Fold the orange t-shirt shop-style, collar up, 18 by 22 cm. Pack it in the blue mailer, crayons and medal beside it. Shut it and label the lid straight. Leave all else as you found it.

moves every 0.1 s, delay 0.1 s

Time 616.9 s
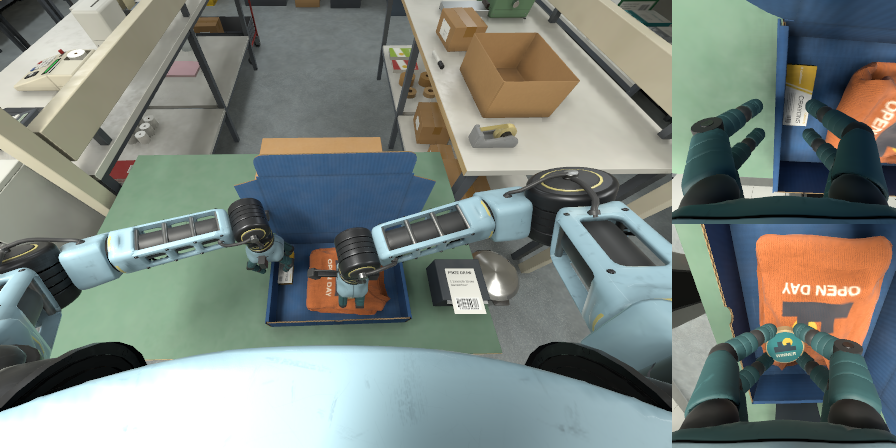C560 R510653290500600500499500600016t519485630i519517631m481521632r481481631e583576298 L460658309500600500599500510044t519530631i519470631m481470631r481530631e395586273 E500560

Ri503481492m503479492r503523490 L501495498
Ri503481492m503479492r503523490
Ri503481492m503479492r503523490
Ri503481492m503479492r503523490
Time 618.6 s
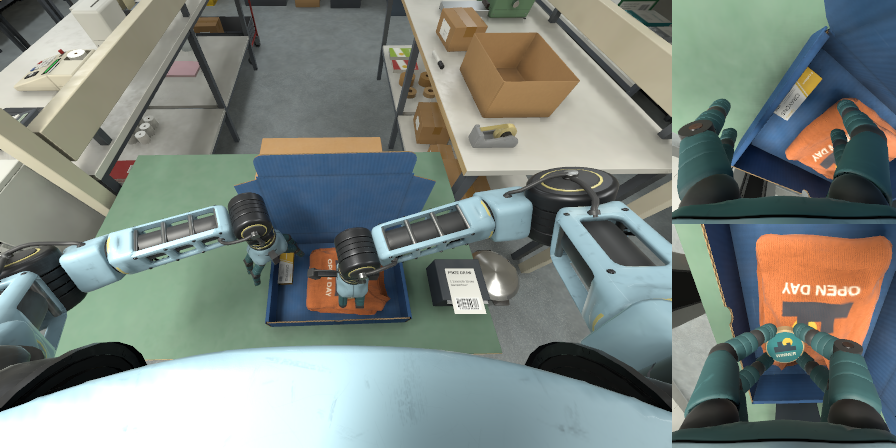C560 R510653290500600500499500600016t519485630i519517631m481521632r481481631e583576298 L463653308500600500576500565112t519564631i519436631m481436631r481564631e396588272 E500560

Ri503481492m503479492r503523490 L507501500500475500500
Ri503481492m503479492r503523490 L507502501500475500500
Ri503481492m503479492r503523490 L507503502501475500500
Ri503481492m503479492r503523490 L508503502501475500500
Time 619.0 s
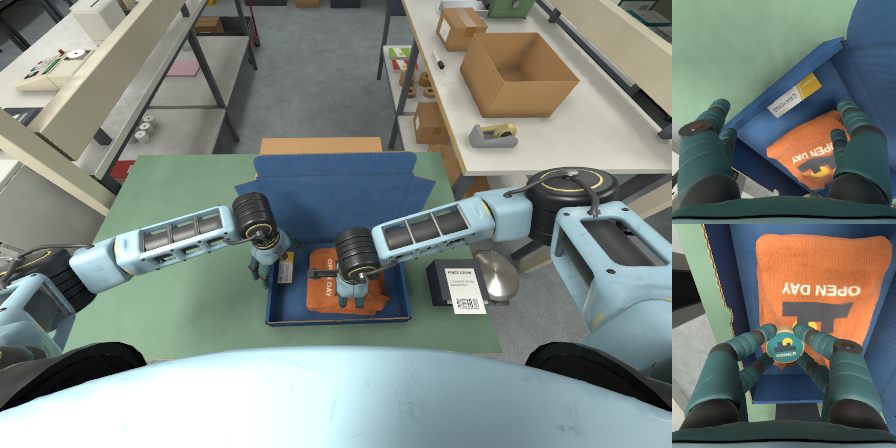C560 R510653290500600500499500600016t519485630i519517631m481521632r481481631e583576298 L465654308500600500555500583112t519564631i519436631m481436631r481564631e398591272 E500560

Ri503481492m503479492r503523490 L507503502500475500500
Ri503481492m503479492r503523490 L508503502500475500500
Ri503481492m503479492r503523490 L507503502500476500500
Ri503481492m503479492r503523490 L507503502500477500500
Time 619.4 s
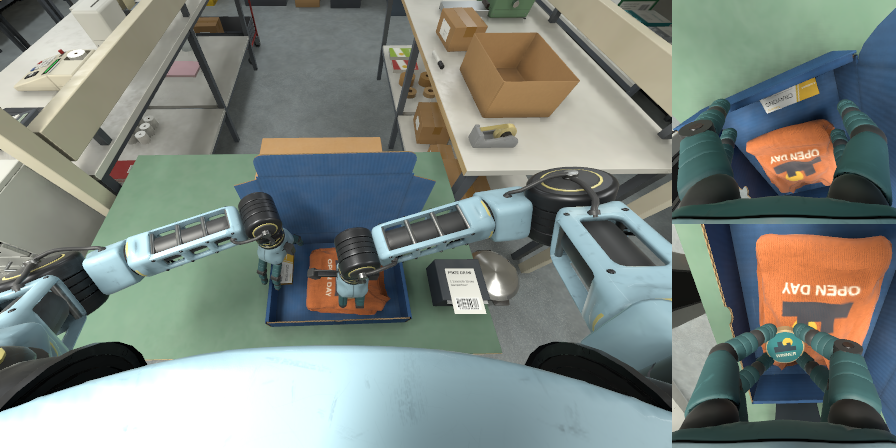C560 R510653290500600500499500600016t519485630i519517631m481521632r481481631e583576298 L467655309500600500534500594112t519564631i519436631m481436631r481564631e400593272 E500560

Ri503481492m503479492r503523490 L507504502500478500500
Ri503481492m503479492r503523490 L507508502500480500500
Ri503481492m503479492r503523490 L506514502500483500500
Ri503481492m503479492r503523490 L505519503501486500500
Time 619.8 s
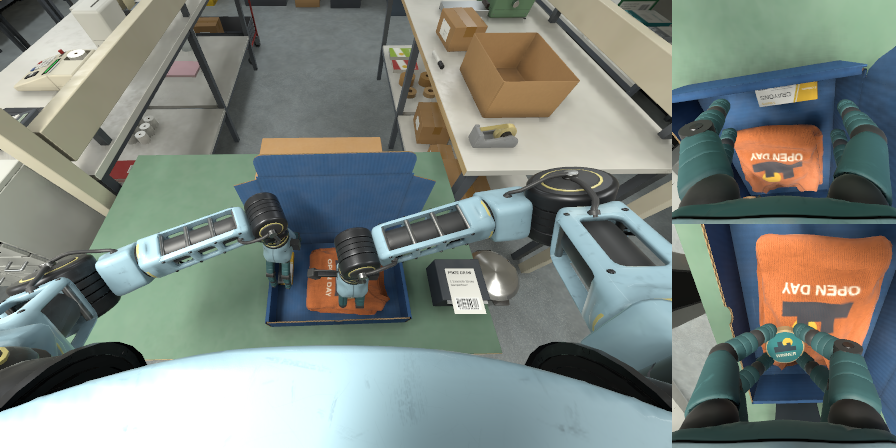C560 R510653290500600500499500600016t519485630i519517631m481521632r481481631e583576298 L470657310500600500508500600112t519564631i519436631m481436631r481564631e404596272 E500560

Ri503481492m503479492r503523490 L504523503501488500500
Ri503481492m503479492r503523490 L504522502501490500500
Ri503481492m503479492r503523490 L502516501
Ri503481492m503479492r503523490
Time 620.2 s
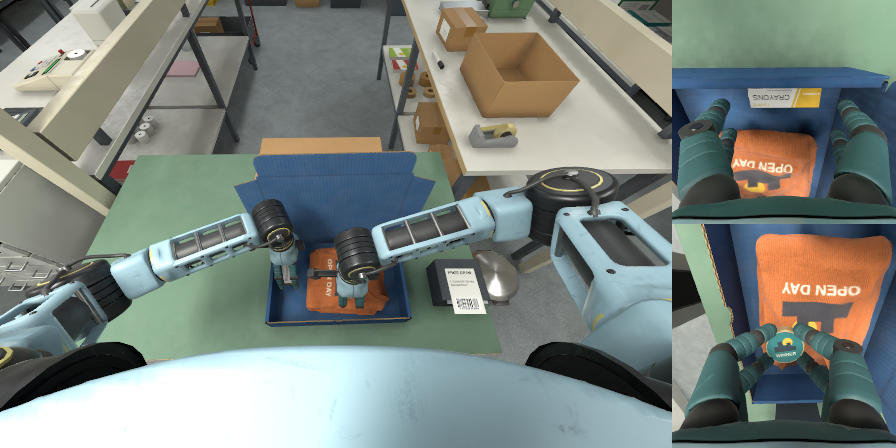C560 R510653290500600500499500600016t519485630i519517631m481521632r481481631e583576298 L471664311500600500496500600112t519564631i519436631m481436631r481564631e406599271 E500560

Ri503481492m503479492r503523490
Ri503481492m503479492r503523490
Ri503481492m503479492r503523490 L501500499
Ri503481492m504479492r503523490
Ri503481492m504479492r503523490 L501501499
Ri504481492m504479492r503523490 L500504499
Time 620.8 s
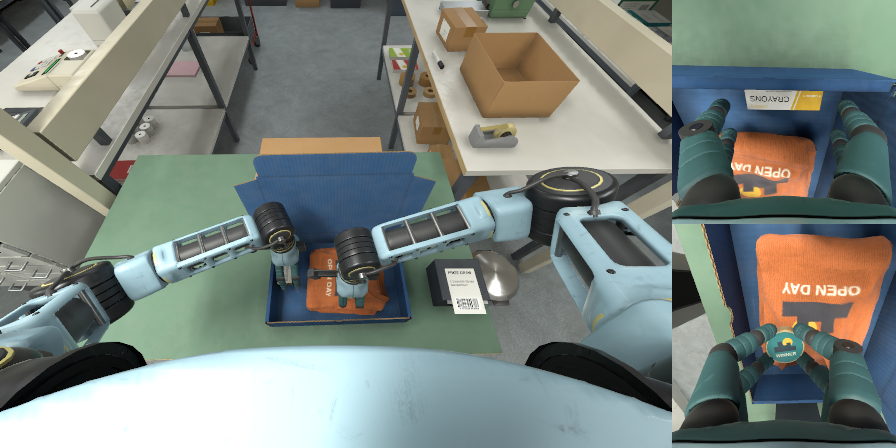C560 R510653290500600500499500600016t519485630i519517631m481521632r481481631e583576298 L471665311500600500495500600112t519564631i519436631m481436631r481564631e406599271 E500560

Ri504481492m504479492r503523490 L500509499
Ri504481492m504479492r503523490 L500512499499500500500
Ri504481492m504479492r503523490 L500513499
Ri504481492m504479492r503523490 L500514500
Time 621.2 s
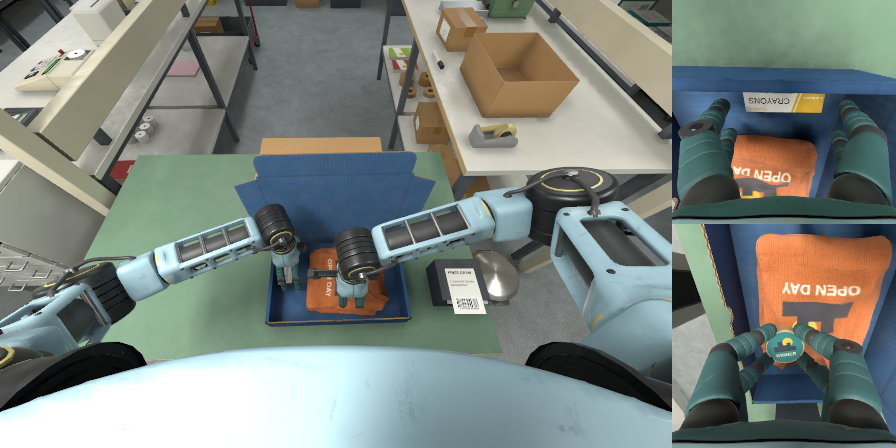C560 R510653290500600500499500600016t519485630i519517631m481521632r481481631e583576298 L471667311500600500495500600112t519564631i519436631m481436631r481564631e407600271 E500560

Ri504481492m504479492r503523490 L500513500
Ri504481492m504479492r503523490 L500510500
Ri504481492m504479492r503523490
Ri504481492m504479492r503523490
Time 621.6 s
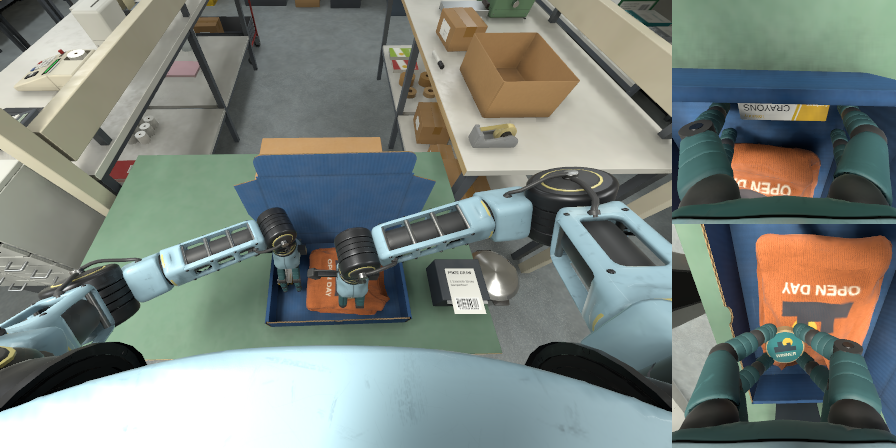C560 R510653290500600500499500600016t519485630i519517631m481521632r481481631e583576298 L471672312500600499495501600112t519564631i519436631m481436631r481564631e408601271 E500560

Ri504481492m504479492r503523490
Ri504481492m504479492r503523490
Ri504481492m504479492r503523490
Ri504481492m504479492r504523490 Lt500494500i500506500m500506500r500494500
Ri504481492m504479492r504523490 L501499499t500488500i500512500m500512500r500488500
Ri504481492m504479492r504523490 Li500512500m500512500
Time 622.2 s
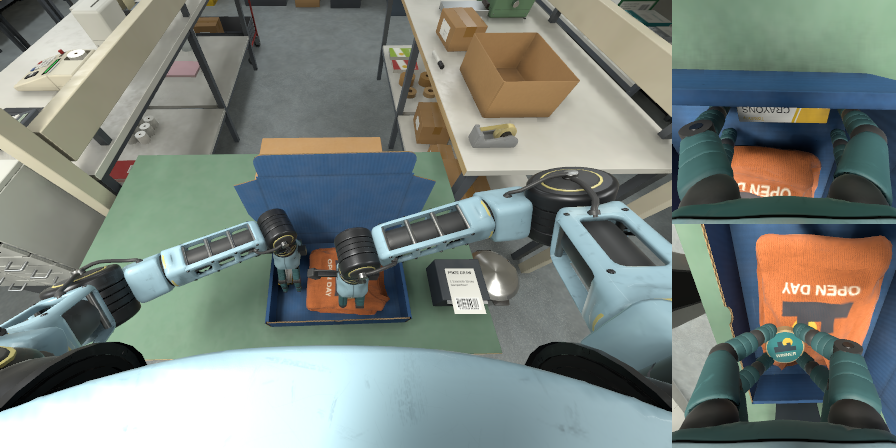C560 R510653290500600500499500600016t519485630i519517631m481521632r481481631e583576298 L471672312500600499495501600106t519561631i519438631m481439631r481561631e408601271 E500560

Ri504481492m504479492r504523490 L501498498501500500500t500499500i500503500m500503500r500498500
Ri504481492m504479492r504523490 Lt500496501i500507501m500507501r500493501
Ri504481492m504479492r504523490 Lt500495501i500508502m500506501r500493501
Ri504481492m504479492r504523490 L500500499t500493501i500509501m500508501r500491501
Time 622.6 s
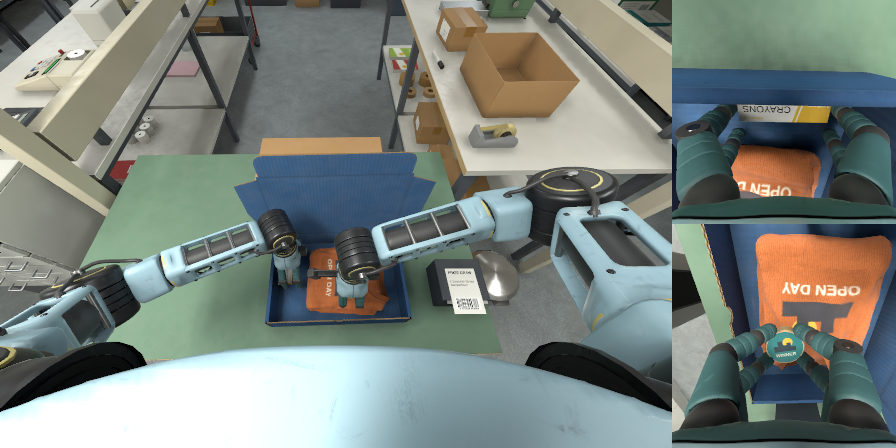C560 R510653290500600500499500600016t519485630i519517631m481521632r481481631e583576298 L471672311500600500495500600092t519554632i519446632m481448632r481553632e408601271 E500560

Ri504481492m504479492r504523490 Li500509501
Ri504481492m504479492r504523490 Lt500494500m500504500r500496500
Ri504481492m504479492r504523490 Li500509501
Ri504481492m504479492r504523490
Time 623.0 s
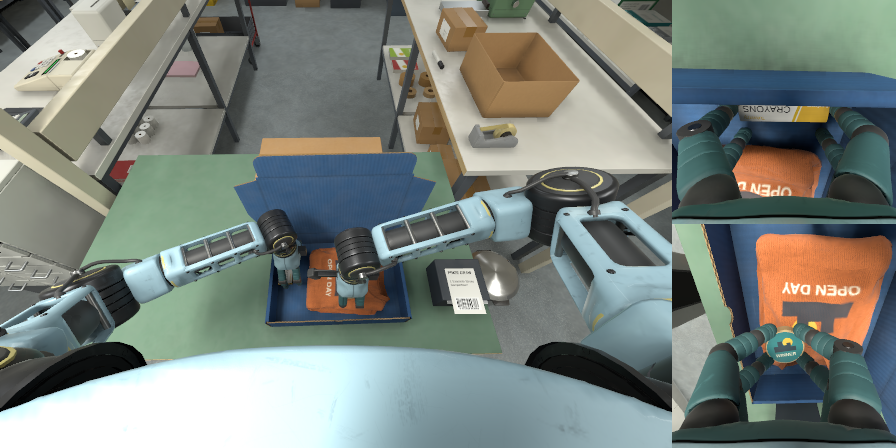C560 R510653290500600500499500600016t519485630i519517631m481521632r481481631e583576298 L471672311500600500495500600090t519553631i519446631m481455632r481545632e408601271 E500560

Ri504481492m504479492r504523490
Ri504481492m504479492r504523490
Ri504481492m504479492r504523490
Ri504481492m504479492r504523490 L502499499
Ri504481492m504479492r504523490 L504499499t500495501i500508501m500499500r500501500
Ri504481492m504479492r504523490 L506499499
Ri504481492m504479492r504523490 L506499499t500496501i500507501r500502500
Ri504481492m504479492r504523490 L506499500t500495501i500509501r500501500
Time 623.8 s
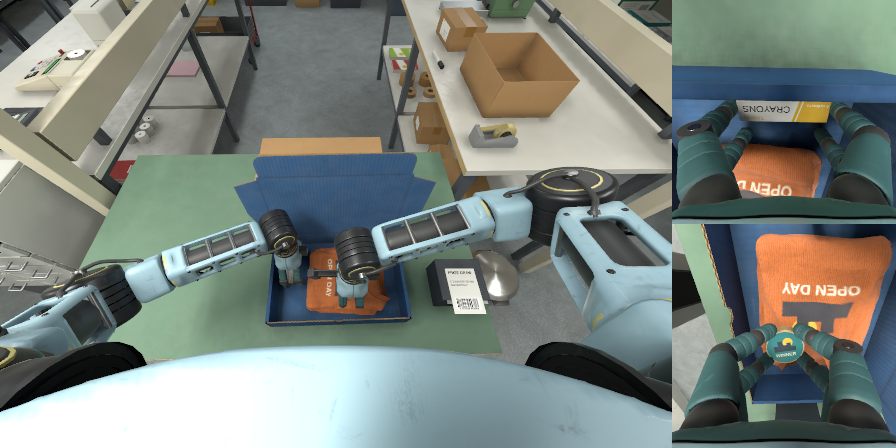C560 R510653290500600500499500600016t519485630i519517631m481521632r481481631e583576298 L472672311500600500495500600091t519553631i519446631m481455632r481545632e409601271 E500560

Ri504481492m504479492r504523490 L506499500t500494501m500501500r500499500
Ri504481492m504479492r504523490
Ri504481492m504479492r504523490
Ri504481492m504479492r504523490
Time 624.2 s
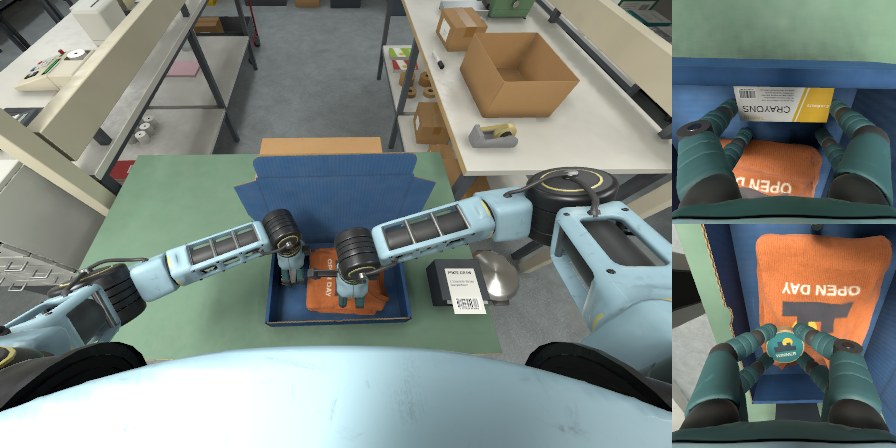C560 R510653290500600500499500600016t519485630i519517631m481521632r481481631e583576298 L473672312500600500495500600090t519553631i519446631m481455632r481545632e410602271 E500560

Ri504481492m504479492r504523490
Ri504481492m504479492r504523490
Ri504481492m504479492r504523490
Ri504481492m504479492r504523490 Lt500496501i500507501
Ri504481492m504479492r504523490 L500500499500500501500t500499500i500502500
Ri504481492m504479492r504523490 Lt500501500i500499500m500499500r500501500
Ri504481492m504479492r504523490 Lt500503500i500497500m500496500r500504500
Ri504481492m504479492r504523490 Lt500505500i500495500m500494500r500506500
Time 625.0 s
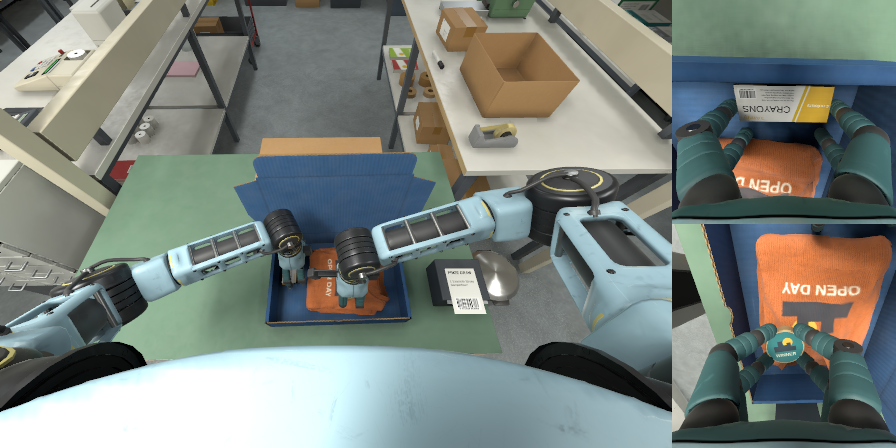C560 R510653290500600500499500600016t519485630i519517631m481521632r481481631e583576298 L474672312500600500495500600093t519554631i519445631m481455632r481545632e410602272 E500560

Ri504481492m504479492r504523490 Lt500510500i500490500m500486500r500514500
Ri504481492m504479492r504523490 Lt500506500i500494500m500487499r500513499
Ri504481492m504479492r504523490 Li500497500m500489499r500511499
Ri504481492m504479492r504523490 Li500501500
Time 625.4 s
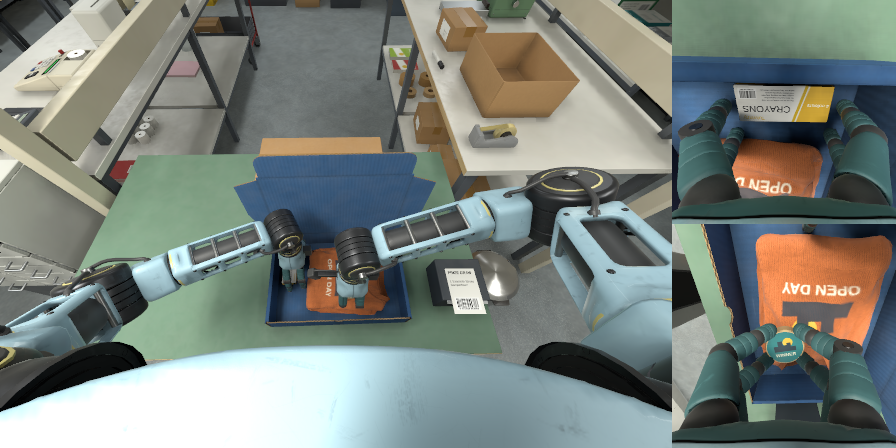C560 R510653290500600500499500600016t519485630i519517631m481521632r481481631e583576298 L474672312499600500495500600110t519563631i519437631m481441632r481559632e410602272 E500560

Ri504481492m504479492r504523490 Lr500503499
Rt499510496i504481492m504479492r504523490
Ri504481492m504479492r504523490
Ri504481492m504479492r504523490
Ri504481492m504479492r504523490 L500498498
Ri504481492m504479492r504523490 L500491498
Ri504481492m504479492r504523490 L500482498
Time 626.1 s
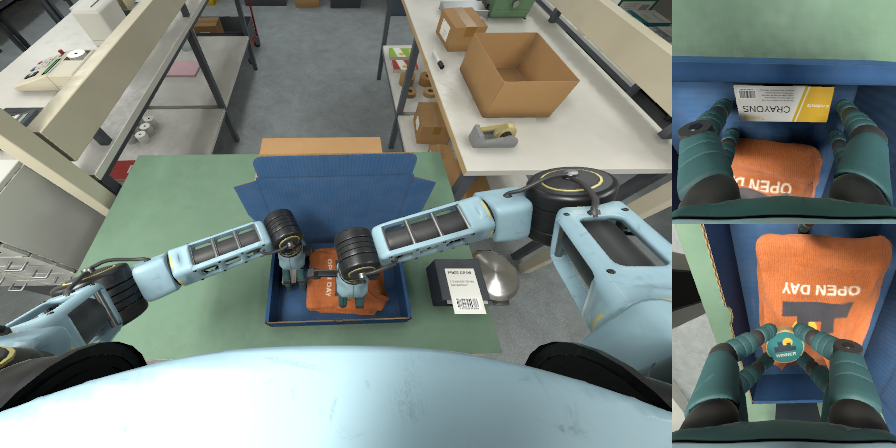C560 R510653290500600500499500600016t519485630i519517631m481521632r481481631e583576298 L473672311499600500495500600108t519562631i519438631m481439632r481562631e410602272 E500560

Ri504481492m504479492r504523490 L499475498499500499500
Ri504481492m504479492r504523490 L498472498
Ri504481492m504479492r504523490 L496472497
Ri504481492m504479492r504523490 L495472497
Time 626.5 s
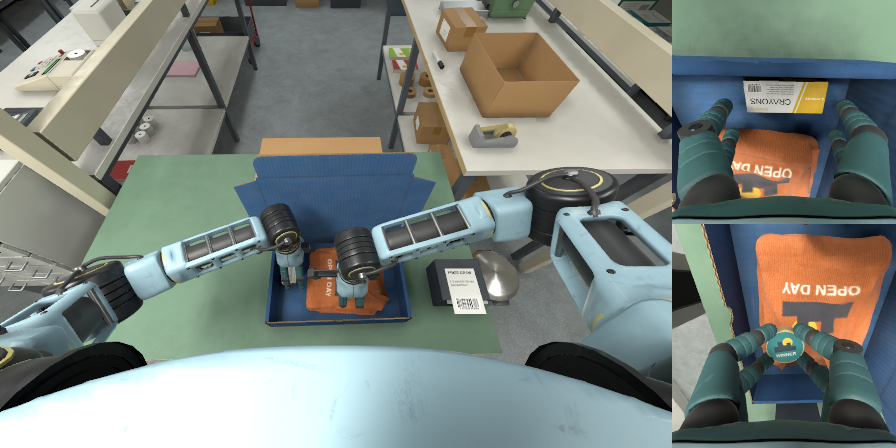C560 R510653290500600500499500600016t519485630i519517631m481521632r481481631e583576298 L473664311500600500495500600108t519562631i519438631m481439632r481562631e408600272 E500560

Ri504481492m504479492r504523490 L495472496
Ri504481492m504479492r504523490 L495473496
Ri504481492m504479492r504523490 L497480496
Ri504481492m504479492r504523490
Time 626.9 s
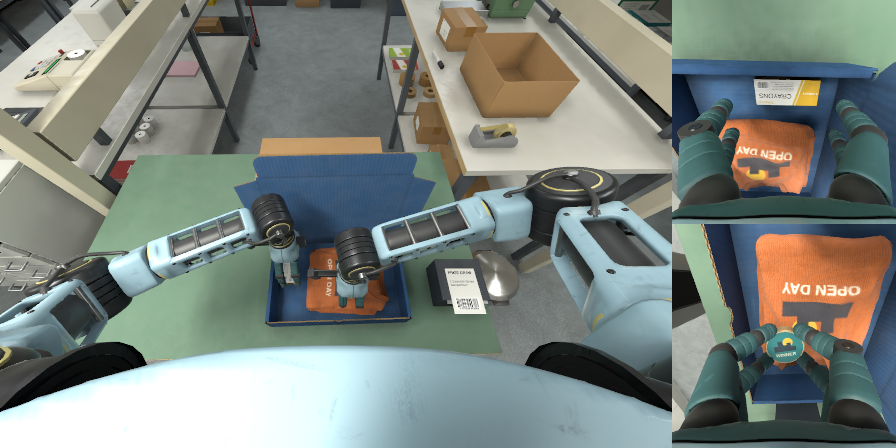C560 R510653290500600500499500600016t519485630i519517631m481521632r481481631e583576298 L471656310501600500495500600108t519562631i519438631m481439632r481562631e405597272 E500560

Ri504481492m504479492r504523490
Ri504481492m504479492r504523490 L500498499
Ri504481492m504479492r504523490
Ri504481492m504479492r504523490
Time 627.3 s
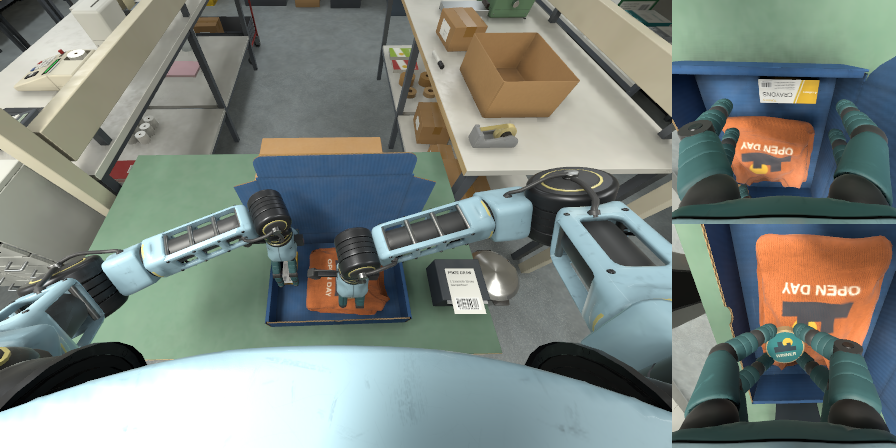C560 R510653290500600500499500600016t519485630i519517631m481521632r481481631e583576298 L471654310500600499495501600108t519562631i519438631m481439632r481562631e405597273 E500560

Ri504481492m504479492r504523490 L498499499t500494500i500505500m500505500r500494500
R499500499500501500500i504481492m504479492r504523490 L490496498501500501500t500488500i500511500m500511500r500488500
R498500499i504481492m504479492r504523490 L481491497t500489500i500511500r500488500
R496500499i504481492m504479492r504523490 L474487497501501500500t500489500i500511500m500510500r500489500
R495499498i504481492m504479492r504523490 L470484497501501500500t500489500i500510500m500510500r500489500
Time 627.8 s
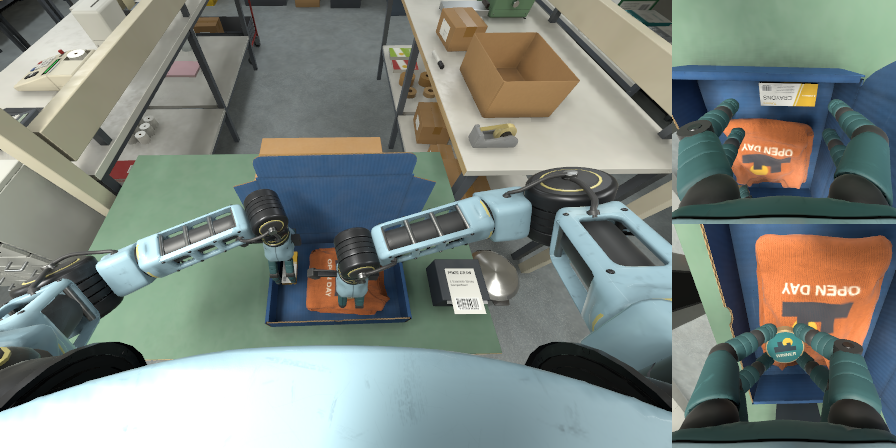C560 R510653290500600500500500600016t519485630i519517631m481521632r481481631e582576298 L469653310500600500495500600089t519552631i519447632m481447632r481552631e402596272 E500560

R493499498i504481492m504479492r504523490 L469483497t500489500i500511500m500510500r500489500
R491499499i504481492m505479492r504523490 L469481498t500489500i500511500m500510500r500489500
R490500499i504481492m505479492r504523490 L468479498t500489500i500510500m500510500r500489500
R489500499i505481492m505479492r504523490 L466477499t500489500i500511500m500510500r500488500
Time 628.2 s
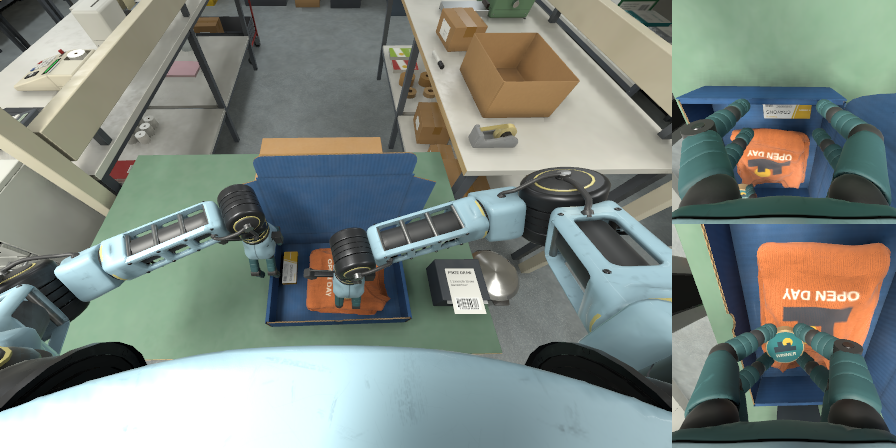C560 R508653290500600500500500600016t519485630i519517631m481521632r481481631e581577299 L459648309500600501496499600065t519540631i519458632m481458632r481541631e395590268 E500560

R486500499i505481492m505479492r504523490 L465475500t500489500i500511500m500511500r500488500
R483501499i505481492m505479492r504523490 L464473500t500495499i500511499m500512499r500495499
R478501499501499500500i505481492m505479492r504523490 L465471501t500495499i500506499m500506499r500494499
R473502499i505481492m505479492r504523490 L468469501t500499500i500502500r500499500
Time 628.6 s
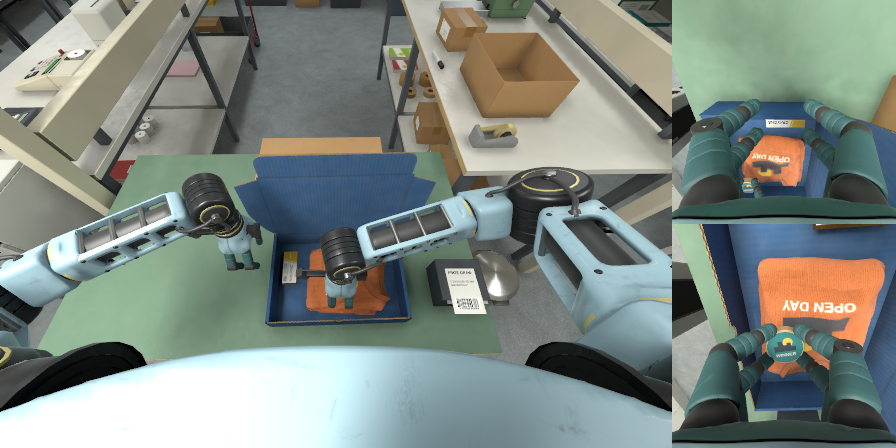C560 R503653290500600500500500600016t519485630i519517631m481521632r481481631e575578300 L447639309500600501496499600039t519527631i519472631m481471632r481528631e385580262 E500560

R468502499i505481492m505479492r504523490 L474468502t500496500i500505499m500505499r500494499
R465502499500499500500i505481492m505479492r504523490 L481467502t500499500i500502500m500503500r500498500
R463503499i505481492m505479492r504523490 L489466503t500497499i500505499m500506499r500495499
R462503500500498501500i505481492m505479492r504523490 L496464504t500501500i500500501m500500501r500500501
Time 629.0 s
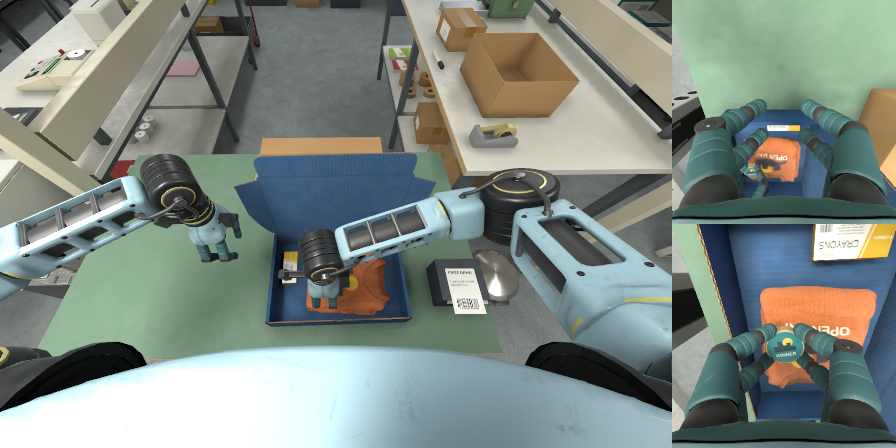C560 R493654290501600500499500600016t519485630i519517631m481521632r481481631e564580301 L438629310500600501496499600033t519524631i519475631m481475631r481525631e381573259 E500560

R463504499i505481492m505479492r504523490 L500462506499500500500m500499500
R466505499i505481492m505479492r504523490 L502460509498500500500
R470506499501499501500i505481492m505479492r504523490 L503461511i500499500m500499500r500501500
R474506499i505481492m505479492r504523490 L503462512498500500500
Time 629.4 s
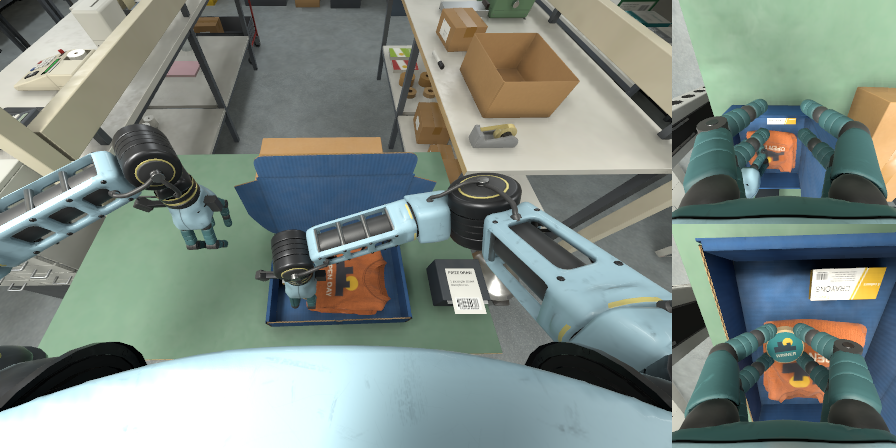C560 R481656290500600500498500600016t519485630i519517631m481521632r481481631e553582299 L438617312500600500496500600034t519525631i519475632m481475631r481525631e382571262 E500560

R479508499i505481492m505479492r504523490 L504465513498500501500
R483511499i505481492m505479492r505523490 L505469514e509495522
R487514499500500500500i505481492m505479492r505523490 L505474514498500500500e509491522
R491517499i505481492m505479492r505523490 L506479515498500500500e508487521
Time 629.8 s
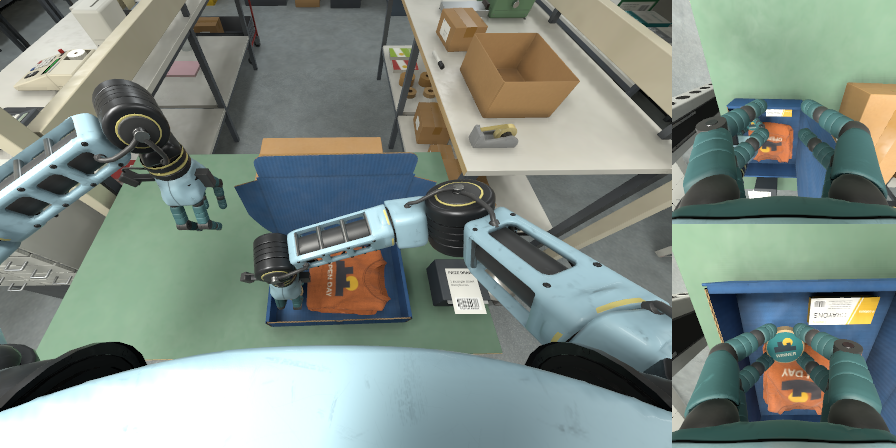C560 R474659290500600500497500600016t519485630i519517631m481521632r481481631e546584297 L439606317500600498496502600034t519525631i519475631m481475631r481525631e385570269 E500560

R495517499i505481492m505479492r505523490 L507481517498500500500e509487521
R497517499i505481492m505479492r505523490 L508483518498500500500e511487522
R499517500i505481492m505479492r505523489 L510485520498500500500e513488523
R500517499i505481492m505479492r505523489 L511487521498500500500e514488523
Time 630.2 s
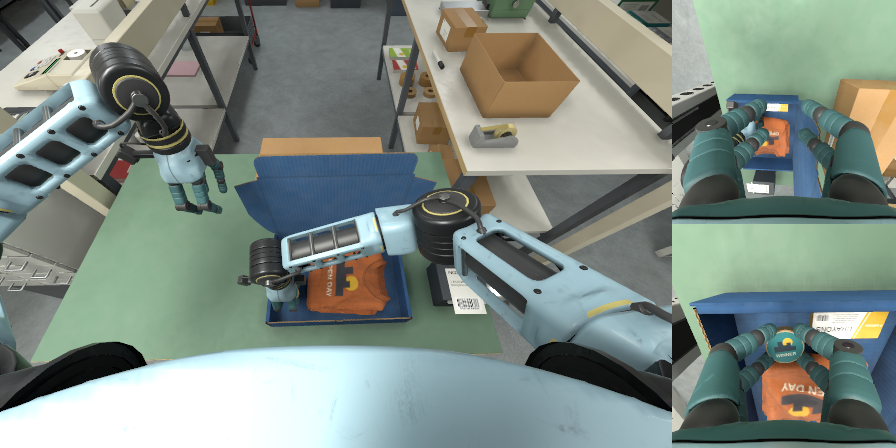C560 R472664290501600500497500600016t519485630i519517631m481521632r481481631e544585295 L440601322500600495496505600035t519525631i519475631m481475631r481525631e387567274 E500560

R501517499i505481492m505479492r505523490 L512490522498500500500e515487523
R501516499i505481492m505479492r505523490 L512493522498500500500e514486521
R501512499i505481492m505479492r505523490 L509495516e510488515
Ri505481492m505479492r505523490 Le506495508
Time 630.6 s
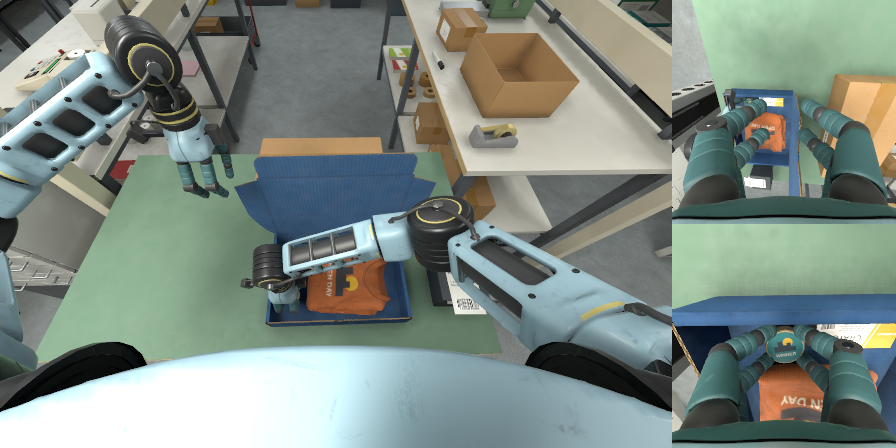C560 R471670290501600500497500600016t519486630i519517631m481521632r481481631e543588293 L444598330500600492496508600035t519525631i519475631m481475631r481525631e392562282 E500560

Ri505481492m505479492r505523490
Ri505481492m505479492r505523490
Ri505481492m505479492r505523490
Ri505481492m505479492r505523490
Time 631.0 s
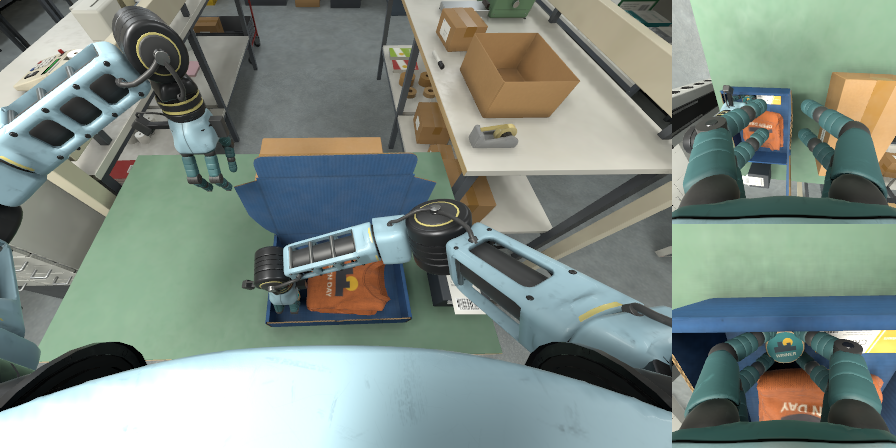C560 R471671290500600500497500600016t519486630i519517631m481521632r481481631e542588293 L444597331500600492496508600035t519525631i519475631m481475631r481525631e393562283 E500560

Ri505481492m505479492r505523490
R501500499i505481492m505479492r505523490
R501502499i505481492m505479492r505523490
R501503499500499500500i505481492m505479492r505523490
R501503499i505481492m505479492r505523490
R501503499i505481492m505479492r505523490
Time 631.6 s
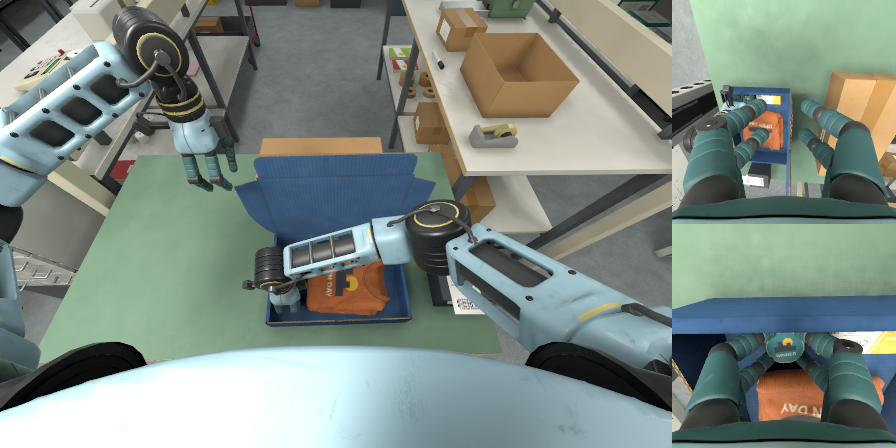C560 R471672290501600500497500600016t519486630i519517631m481521632r481481631e542589293 L444597331500600492496508600035t519525631i519475631m481475631r481525631e393562283 E500560

R501503499i505481492m505479492r505523490
Ri505481492m505479492r505523490
Ri505481492m505479492r505523490
Ri505481492m505479492r505523490
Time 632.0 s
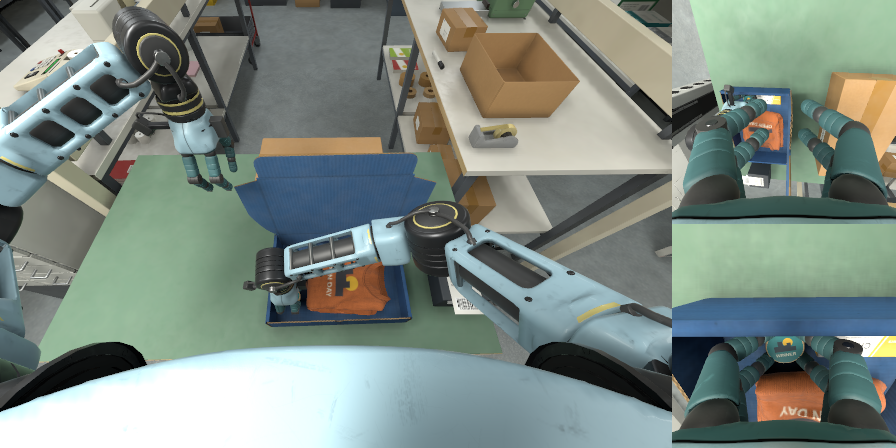C560 R471673290500600500496500600016t519485630i519518631m481522632r481481631e542589292 L444597331500600492496508600035t519525631i519475631m481475631r481525631e393562283 E500560

Ri505481492m505479492r505523490
Ri505481492m505479492r505523490
Ri505481492m505479492r505523490
Ri505481492m505479492r505523490
Ri505481492m505479492r505523490
Ri505481492m505479492r505523490
Ri505481492m505479492r505523490
Ri505481492m505479492r505523490
Ri505481492m505479492r505523490
R501499499t499506498i503488496m503487496r503515495
Rt500501499i501498499m501498499r501503499
Rt500498500i500502500m500502500r500498500
R501499499t500496500i500503500m500504500r500496500
Rt500491501i500508500m500507500r500493500
Rt500489501i500508500r500492500
Rm500503500r500495500
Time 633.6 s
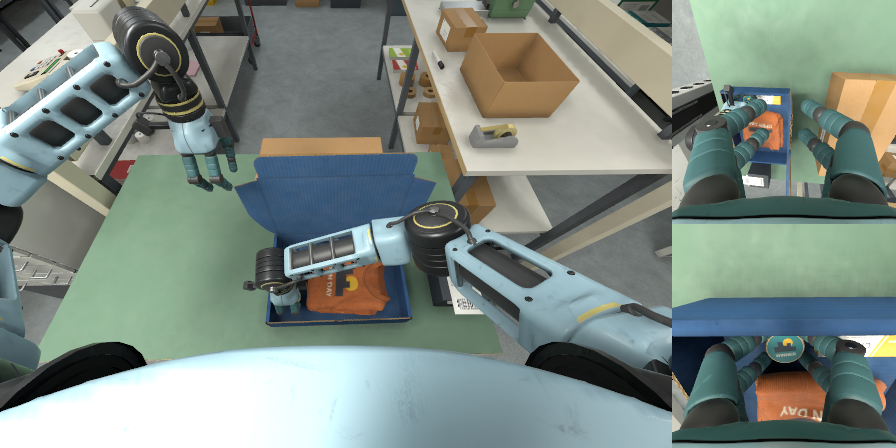C560 R472673290500600500496500600028t519479631i519523632m481527632r481476631e542589292 L444597331500600492496508600035t519525631i519475631m481475631r481525631e393562283 E500560

Rt500497500i500502499m500498499r500499500
hold
Ri500499500r500502500
R501499499
R501497499 L501500499
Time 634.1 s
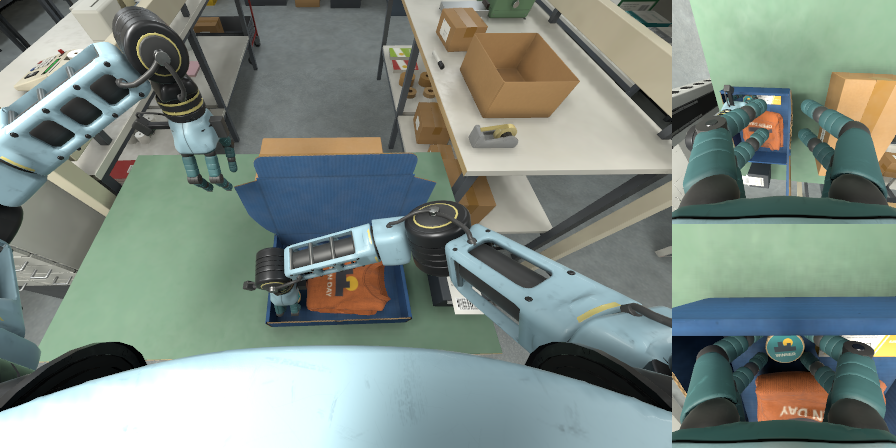C560 R472673290500600500496500600036t519474631i519526631m481527631r481473631e542589292 L444597331500600492496508600035t519525631i519475631m481475631r481525631e393562283 E500560

R501493499e501494500 Le500496499
R501489499e500489500 Le500493499
R501485500e500484500 Le499489498
R501481499e500481500 L501500498e499488497
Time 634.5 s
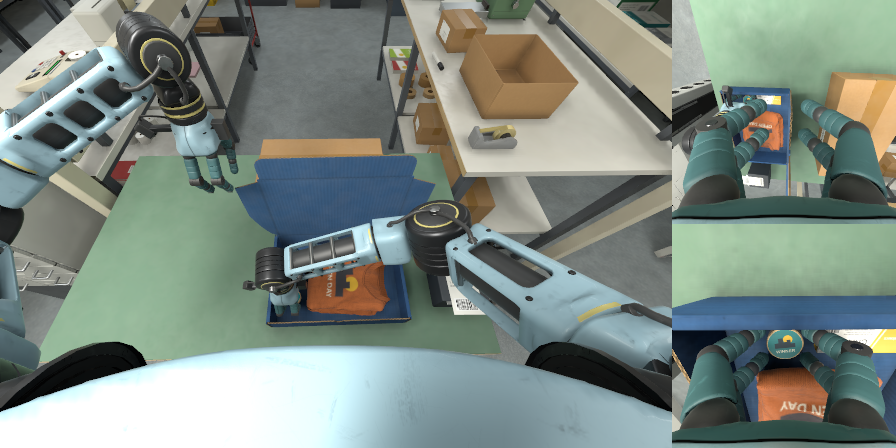C560 R472672290500600500496500600036t519474631i519526631m481526631r481474631e542589293 L444600331500600492496508600035t519525631i519475631m481475631r481525631e393562283 E500560

R501478499e500478500 Le499486497
R501475499e500476500 Le499484497
R501473499e500474500 Le500483497
R501472499e500473500 Le500482497
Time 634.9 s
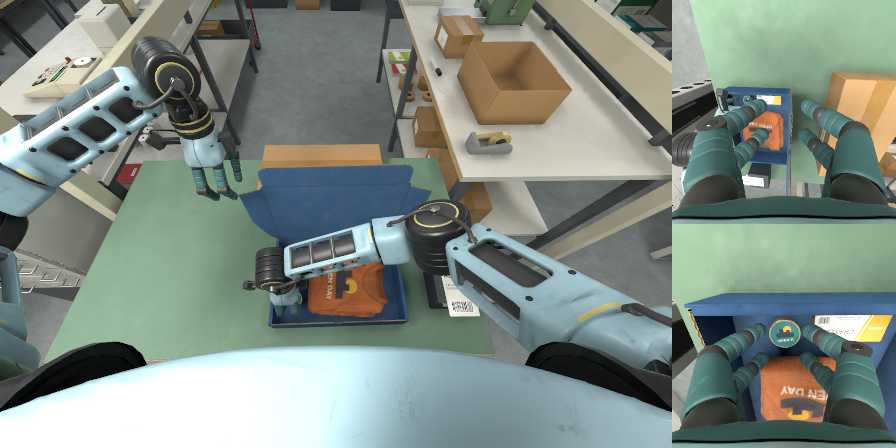C560 R472672290500600500496500600036t519474631i519526631m481526631r481474631e542589293 L444607331500600492496508600035t519525631i519475631m481475631r481525631e392565282 E500560

R501472499e500473500 Le500482497
R501473499e500473500 Le500482497
R501474499e500474500 Le501482498
R501476499e500475499 L501499499e501483498
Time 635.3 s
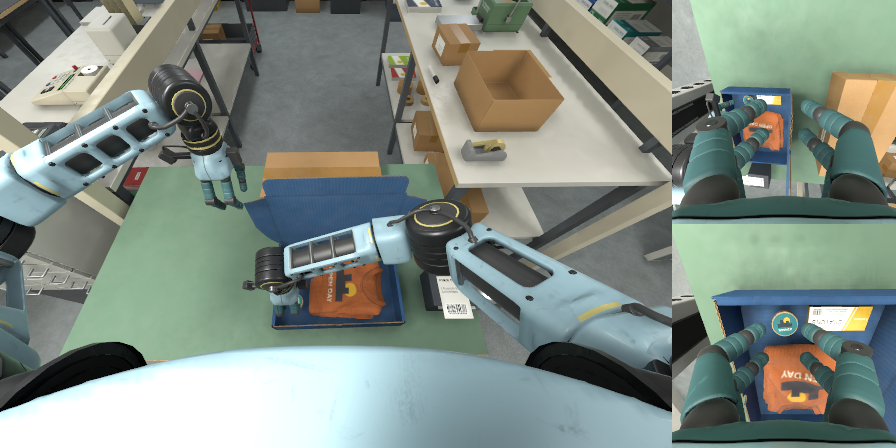C560 R472672290500600500496500600036t519474631i519526631m481526631r481474631e543588293 L444616331500600492496508600035t519525631i519475631m481475631r481525631e392567281 E500560

R501478499e500477499 Le501484498
R501482499e500481499 L501498499e501486499
R501486499e500486499 Le501490499
R501490499e500491499
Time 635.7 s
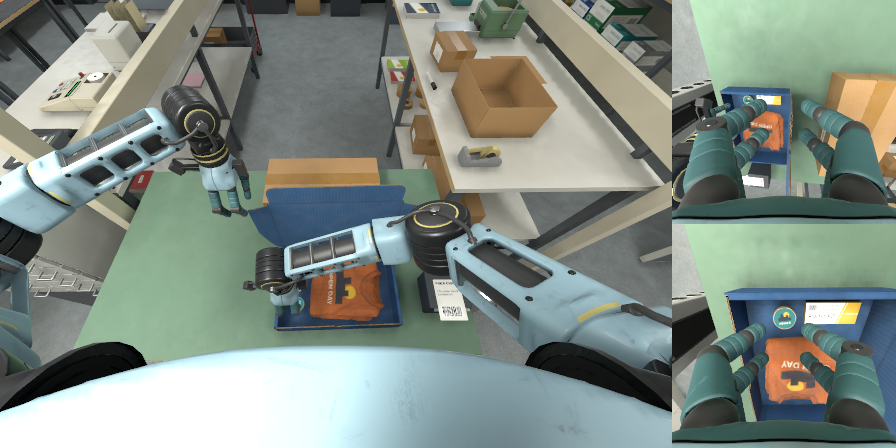C560 R472673290500600500496500600036t519474631i519526631m481526631r481474631e542589293 L444622331500600492496508600035t519525631i519475631m481475631r481525631e392570280 E500560

Re500494500
hold
R501499499
hold
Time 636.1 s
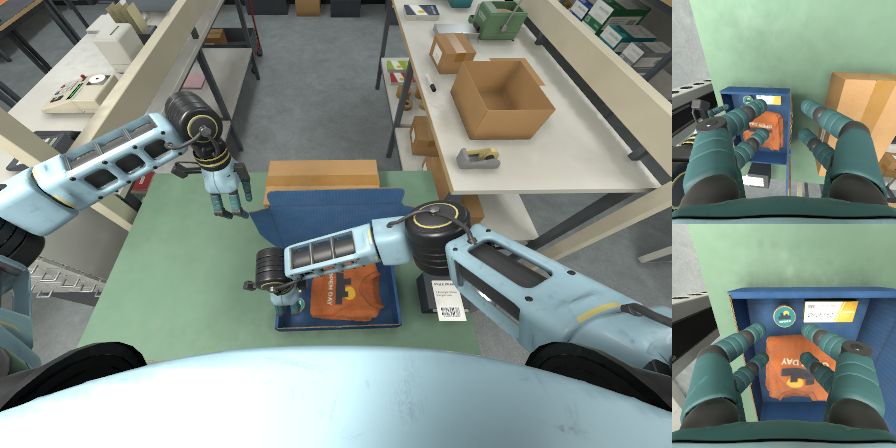C560 R472673290500600500496500600036t519474631i519526631m481526631r481474631e542589292 L444624331500600492496508600035t519525631i519475631m481475631r481525631e392570280 E500560

hold
R508496499500506501500
R515493499500512501500
R522491500500516501500
R524490501501518501500
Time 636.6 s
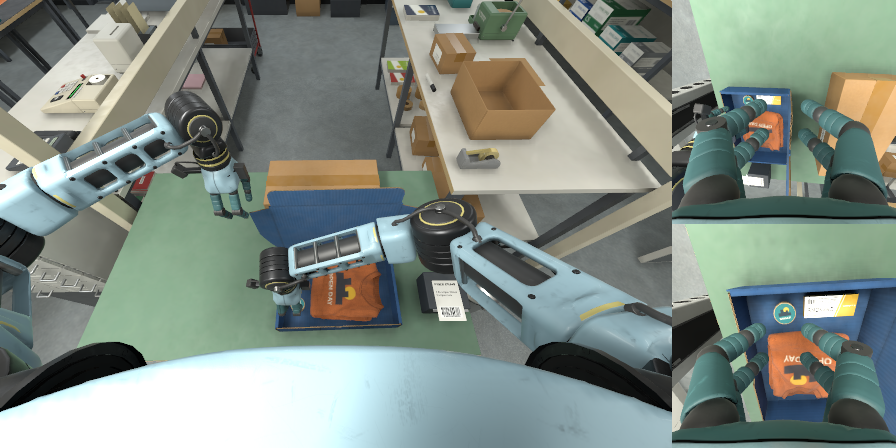C560 R475671290500600500506500600036t519474631i519526631m481526631r481474631e547589294 L444624331500600492496508600035t519525631i519475631m481475631r481525631e393570280 E500560

R525489501501519500500
R526489501500519500500
R526488501500520500500
R526488502500520500500
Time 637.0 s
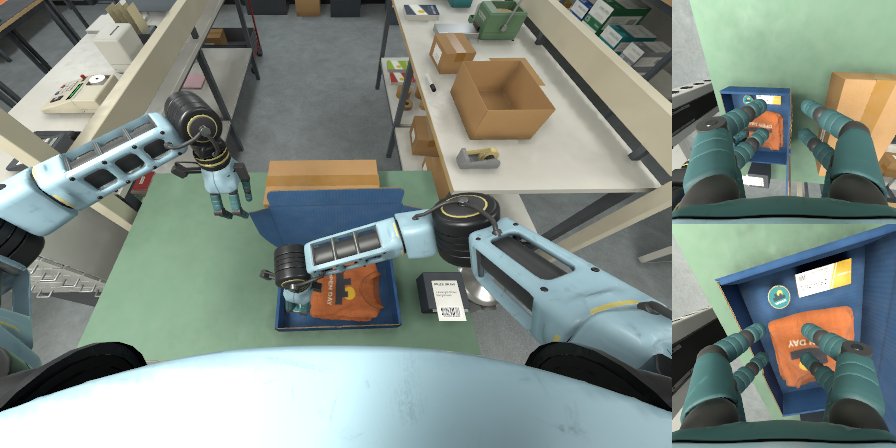C560 R483668291499600501527500596036t519474631i519526631m481526631r481474631e555588296 L444623331500600492496508600035t519525631i519475631m481475631r481525631e392570280 E500560

R527487502500520500500
R528487502500521499500
R528487502499521499500
R529487502499521499500
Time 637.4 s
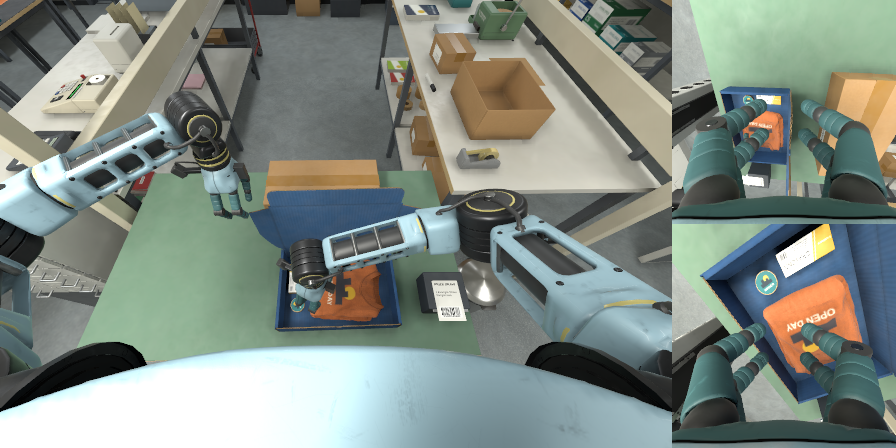C560 R491664292499600501548500588036t519474631i519526631m481526631r481474631e564586297 L444623331500600492496508600035t519525631i519475631m481475631r481525631e392570280 E500560

R529486503500521500500
R529486503500521500500
R530486503500522500500
R530485503500522500500
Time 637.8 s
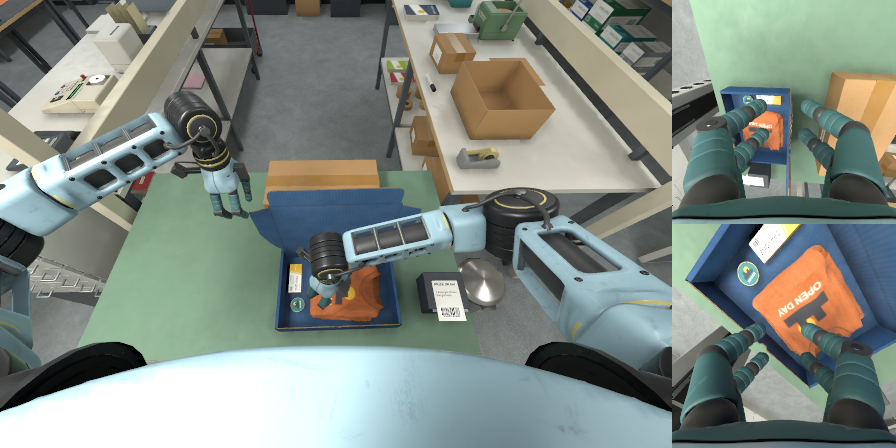C560 R500660293499600501567500574036t519474631i519526631m481526631r481474631e574585296 L444623331500600492496508600035t519525631i519475631m481475631r481525631e392570280 E500560

R531485503500522499500
R532484504500523499500
R533483505500523499500
R535482505500524500500
